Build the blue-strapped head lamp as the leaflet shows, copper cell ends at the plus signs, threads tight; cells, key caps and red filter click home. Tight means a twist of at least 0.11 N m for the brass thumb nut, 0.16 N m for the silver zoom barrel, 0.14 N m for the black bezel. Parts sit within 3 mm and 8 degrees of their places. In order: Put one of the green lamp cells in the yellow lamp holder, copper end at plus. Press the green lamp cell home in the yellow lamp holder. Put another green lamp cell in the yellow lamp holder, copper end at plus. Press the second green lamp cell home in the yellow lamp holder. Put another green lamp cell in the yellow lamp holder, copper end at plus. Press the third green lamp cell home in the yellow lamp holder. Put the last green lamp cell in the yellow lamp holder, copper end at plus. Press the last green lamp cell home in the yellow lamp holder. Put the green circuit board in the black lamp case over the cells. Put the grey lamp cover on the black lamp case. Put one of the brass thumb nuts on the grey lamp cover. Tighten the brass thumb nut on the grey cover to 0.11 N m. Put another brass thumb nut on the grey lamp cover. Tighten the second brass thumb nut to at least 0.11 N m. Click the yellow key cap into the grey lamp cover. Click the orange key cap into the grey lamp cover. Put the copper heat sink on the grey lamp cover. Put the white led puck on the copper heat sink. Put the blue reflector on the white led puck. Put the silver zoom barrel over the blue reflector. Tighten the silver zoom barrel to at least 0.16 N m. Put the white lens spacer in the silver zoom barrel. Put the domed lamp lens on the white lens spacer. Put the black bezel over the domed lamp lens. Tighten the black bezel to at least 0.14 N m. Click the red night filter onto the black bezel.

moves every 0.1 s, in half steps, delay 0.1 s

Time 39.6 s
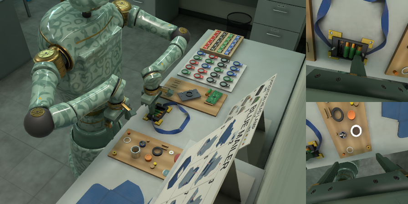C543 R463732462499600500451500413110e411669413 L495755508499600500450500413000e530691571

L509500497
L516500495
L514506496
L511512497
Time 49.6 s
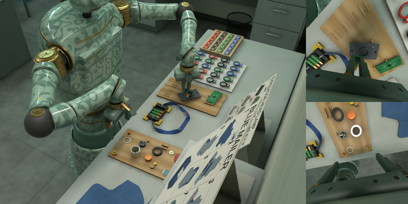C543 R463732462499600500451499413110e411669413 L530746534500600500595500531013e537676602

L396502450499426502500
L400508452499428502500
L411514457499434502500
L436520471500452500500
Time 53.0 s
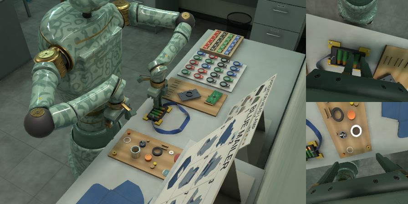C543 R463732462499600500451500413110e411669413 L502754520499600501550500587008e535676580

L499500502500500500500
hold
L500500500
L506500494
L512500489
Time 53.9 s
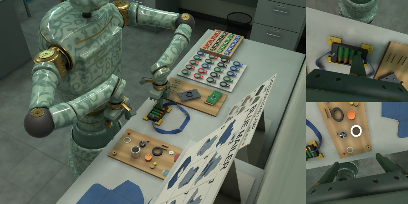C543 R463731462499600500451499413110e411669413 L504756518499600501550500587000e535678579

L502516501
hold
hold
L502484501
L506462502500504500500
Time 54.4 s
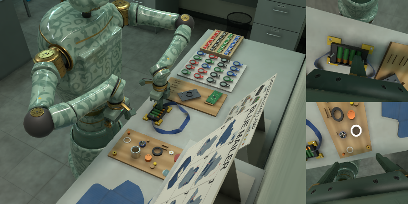C543 R463732462499600500451500413110e411670413 L504757518499600501550500587000e535677579

L527456508500520500500
L553462517500538500500
L582474526500556500500
L601484532500568500540
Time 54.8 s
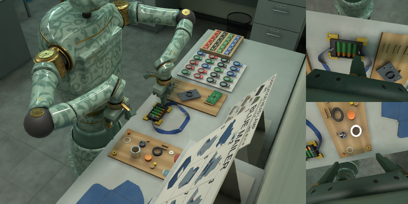C543 R463731462499600500451500413110e411669413 L513748520499600500566500575000e537674587

L608492536500574500540
L608494536500576500540
L608498536501576498518
L609502534501576498500
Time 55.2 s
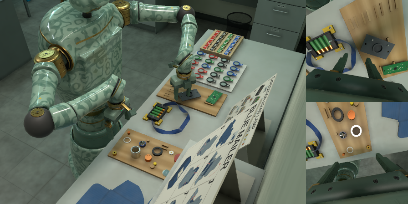C543 R463731462499600500451500413110e411669413 L537747528498600500596501528058e537677599

L609504534501576498500
L607508534501576498500
L603512532501572498500
L595516530501566498500
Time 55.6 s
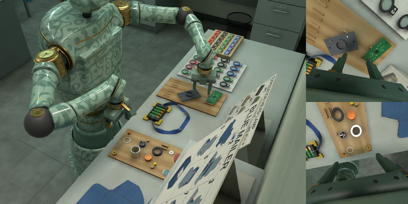C543 R463732462499600500451500413110e411669413 L561748535498600501596502471058e536682601

L572520523501550498500
L544522514499532497500
L520514504499516497500
hold
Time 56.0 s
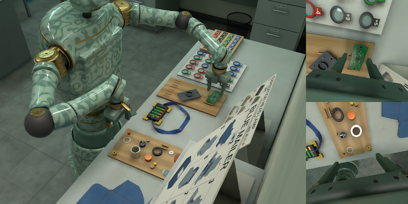C543 R463732462499600500451499413110e411669413 L574753540498600500581502442058e536686599

hold
hold
hold
hold
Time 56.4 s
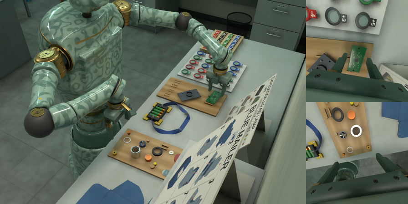C543 R463732462499600500451499413110e411669413 L574753539499600500581501441058e536686599

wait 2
L500510500
L500520500
L500520500
L500514500
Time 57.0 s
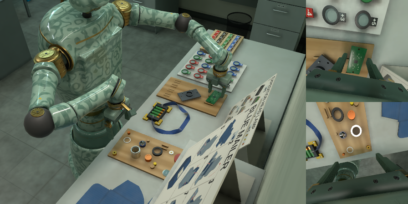C543 R463732462499600500451499413110e411669413 L575756539499600500581501441058e535688598

L500508500
hold
hold
L497498501501500498477
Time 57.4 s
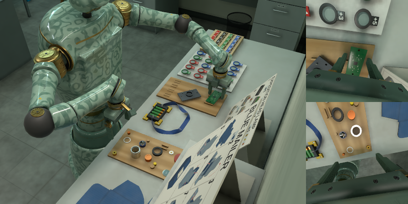C543 R463732462499600500451499413110e411669413 L575758539499600500581501441058e535688598

hold
L500498500500500500500
hold
hold
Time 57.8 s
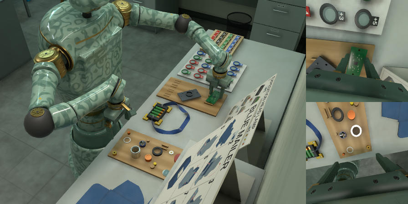C543 R463732462499600500451499413110e411669413 L575757539499600501581501441045e535688598

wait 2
L497494501
L494486500
L477466493
L452450485500498500500
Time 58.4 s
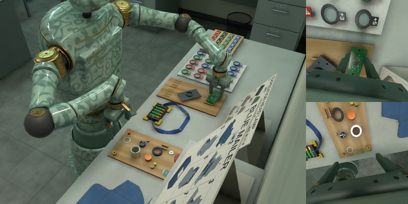C543 R463732462499600500451499413110e411669413 L574755539500600500581501441045e536687599

L422450475500496500500
L398458466499496502500
L386470462501496503500
L382480463501496503500
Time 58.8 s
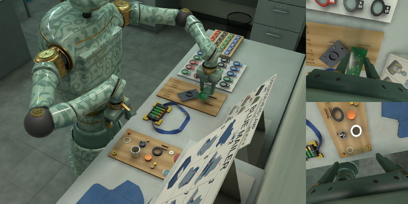C543 R463732462499600500451499413110e411669413 L556745533500600500583500444045e536681601

L382488463501496503500
L379494460499494502500
L379500460499494502500
L380506460499496502500
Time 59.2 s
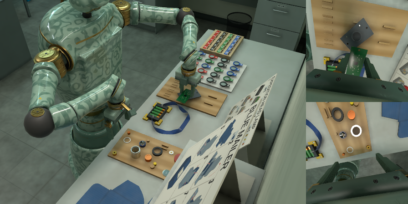C543 R463732462499600500451499413110e411669413 L530743524500600500585500447045e537679594

L386518464499496502500
L395530467499496502500
L428536475
L460536487500498500500
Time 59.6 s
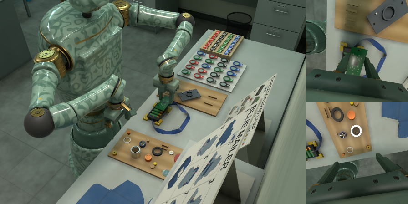C543 R463732462499600500451499413110e411669413 L507748517500600501586501449045e535682581

L482524496
hold
hold
hold
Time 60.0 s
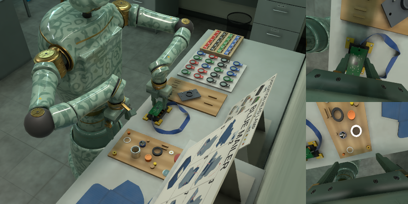C543 R463732462499600500451500413110e411669413 L503752516499600500587501450045e534684580

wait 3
L501500498
L501502498
L500506500
L500508500
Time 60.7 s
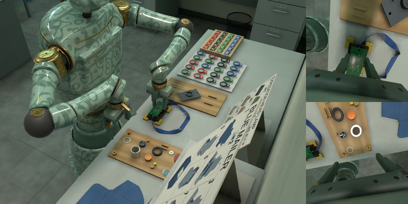C543 R463732462499600500451500413110e411669413 L504753515500600501587501450045e534685579

L500510500
L497512501
L500516500
L500512500
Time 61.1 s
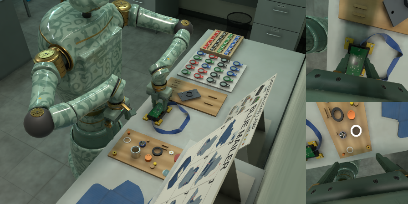C543 R463732462499600500451500413110e411669413 L504756515499600501587501450045e534687579

L500506500
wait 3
L500500500500500500500
hold
hold
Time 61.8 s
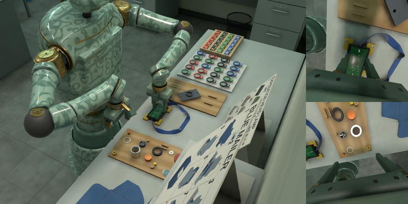C543 R463732462499600500451500413110e411669413 L504756515499600501587501450045e534687579

L500500500500500500510
L500500500500500500507
hold
hold
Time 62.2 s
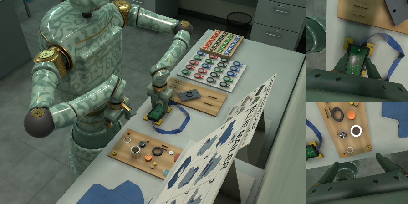C543 R463732462499600500451500413110e411669413 L504756515499600501587501450052e534687579

L497500501500500500503
L497498501
L500496500
hold
hold
